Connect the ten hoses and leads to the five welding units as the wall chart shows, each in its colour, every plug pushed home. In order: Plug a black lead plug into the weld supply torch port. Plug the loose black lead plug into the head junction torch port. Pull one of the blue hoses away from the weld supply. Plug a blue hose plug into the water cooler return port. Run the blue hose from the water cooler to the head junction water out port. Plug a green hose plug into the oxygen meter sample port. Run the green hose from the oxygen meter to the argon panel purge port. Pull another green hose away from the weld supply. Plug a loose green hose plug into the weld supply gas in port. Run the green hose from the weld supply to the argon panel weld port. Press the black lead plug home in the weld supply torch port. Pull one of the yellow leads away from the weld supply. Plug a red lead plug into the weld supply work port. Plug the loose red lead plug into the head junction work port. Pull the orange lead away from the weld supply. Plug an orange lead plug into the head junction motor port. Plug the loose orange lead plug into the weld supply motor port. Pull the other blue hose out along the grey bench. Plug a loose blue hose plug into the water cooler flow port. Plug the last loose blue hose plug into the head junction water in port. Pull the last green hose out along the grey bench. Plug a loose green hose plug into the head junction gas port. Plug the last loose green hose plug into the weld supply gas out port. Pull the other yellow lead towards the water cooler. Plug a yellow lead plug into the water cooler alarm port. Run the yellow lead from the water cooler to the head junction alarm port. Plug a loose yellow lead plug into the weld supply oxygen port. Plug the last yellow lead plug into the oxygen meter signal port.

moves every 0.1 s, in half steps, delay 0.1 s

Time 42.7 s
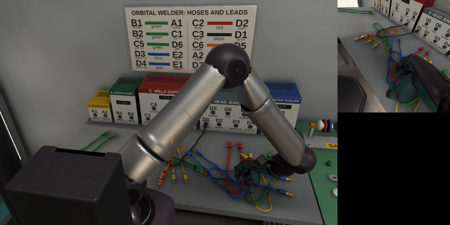C532 R552676408461591488469500595012t518528606i518566608m506544574r490540566l479539559e529562388

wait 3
R497500498
R496500499
hold
R496498499
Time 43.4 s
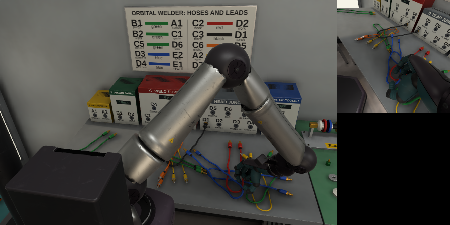C532 R551676408461591488469500595012t518528606i518566608m506544574r490540566l479539559e529562388

hold
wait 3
R497502498499500502500
R493506496498500503500e509502487
R487508494498500506500e516502468
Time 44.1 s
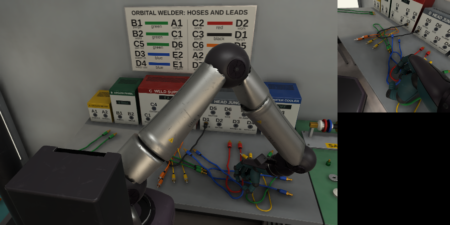C532 R551676408461591487469500595012t518528606i518566608m506544574r490540566l479539559e529561388

R486510493498500506500e523500443
R486508493498500506500e526500424
Re527500412
R498498499500500500500e523500407
